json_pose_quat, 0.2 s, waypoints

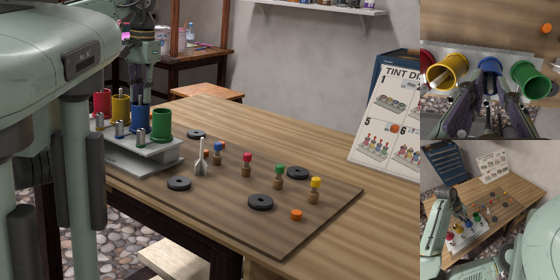R 580 -128 172, 0 0 -100, -47 -88 0, 22. Base. Camera -534 -393 498, 93 6 -36, 9 -99 6
{"arm": {"position": [0.580, -0.128, 0.172], "rotation": [0.001, -0.970, 0.243, -0.001], "gripper": 0.022}, "base": [0.000, 0.000, 0.000]}

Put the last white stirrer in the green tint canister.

{"arm": {"position": [0.580, -0.128, 0.182]}}
